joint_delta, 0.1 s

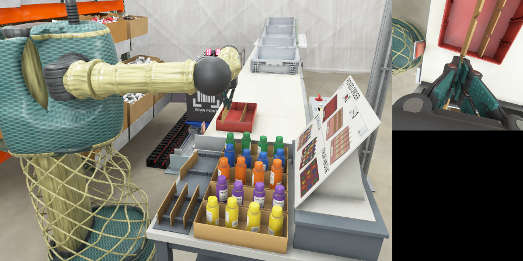R joints 95 21 86 104 -86 -87 8, 663 96 145, -1 -1 -100, 96 -27 -1, 2. Torso joints 571. Base. Camera 522 -1269 631, -1 91 -41, 100 0 -2

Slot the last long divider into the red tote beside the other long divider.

R494443499440494507498498 T501 B500500500
